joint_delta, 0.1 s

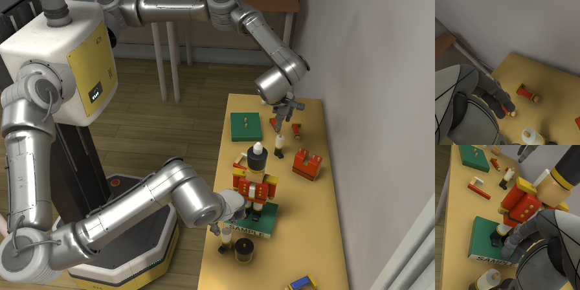R joints 31 64 -18 113 89 -75 -21, 590 -331 126, -1 0 -100, 47 88 0, 44, tips 14 21 134, 25 81 135, 6 81 135, -11 44 72. L joints 96 24 -89 58 -104 103 -54, 700 59 150, 0 0 -100, -26 -97 0, 44, tips 14 -21 134, 25 -81 135, 7 -81 135, -11 -43 72. Torso joints 640. Base. Camera 689 -835 899, -16 70 -70, 98 21 -1

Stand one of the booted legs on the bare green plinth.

R504489494489497503485501t500500500i500500500m500500500r500500500 L480484496468502504531501t500500500i500500500m501499500r500500500 B500500500
